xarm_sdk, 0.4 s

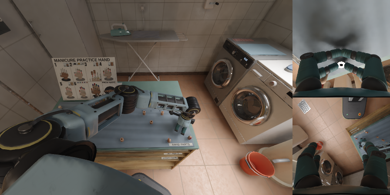R 333 -242 456, 0 0 -100, 0 100 0, 112, tips 19 -66 131, 19 66 131, -19 66 131, -19 -66 131. L 485 -6 7, 0 -1 -100, 100 1 0, 0, tips 19 6 108, 19 -6 108, -19 -14 108, -19 14 108. Base. Head 29 49. Camera 121 36 632, 58 32 -75, 48 -88 0
right.set_servo_cartesian([333.2, -242.1, 455.7, 179.9, -0.1, 180.0])
right.set_gripper_position(850)
right.move_thumb(18.6, -65.8, 131.2)
right.move_index(18.6, 65.7, 131.2)
right.move_middle(-18.6, 65.7, 131.2)
right.move_ring(-18.6, -65.7, 131.2)
left.set_servo_cartesian([485.4, -5.9, 7.4, 179.8, 0.3, 90.8])
left.set_gripper_position(0)
left.move_thumb(18.6, 5.6, 108.0)
left.move_index(18.6, -6.1, 108.0)
left.move_middle(-18.6, -13.8, 107.9)
left.move_ring(-18.6, 14.3, 108.5)
base.move(0.0, 0.0, 0.0)
head.move(28.6, 48.8)

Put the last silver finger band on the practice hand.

right.set_servo_cartesian([333.5, -242.2, 455.6, 179.9, -0.1, 180.0])
left.set_servo_cartesian([485.3, -3.7, 41.2, 179.8, 0.2, 90.8])
left.move_thumb(18.6, 3.5, 106.9)
left.move_index(18.6, -1.4, 104.9)
left.move_middle(-18.6, -8.0, 104.7)
left.move_ring(-18.6, 8.2, 105.2)
